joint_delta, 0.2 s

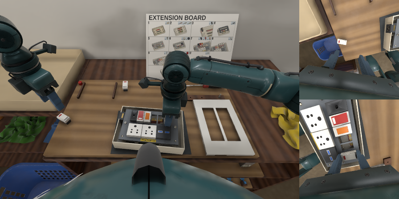R joints 73 28 -82 109 75 -95 -4, 396 -65 86, 1 0 -100, 99 -10 1, 44. L joints 89 68 -85 116 92 -94 18, 398 297 164, -1 -1 -100, -51 -86 1, 60. Torso joints 380. Base. Head 0 49. Camera 107 0 505, 66 0 -75, 0 -100 0

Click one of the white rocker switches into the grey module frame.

R492498491494488505498490 L500499500499500500500500 B500500500 E500500
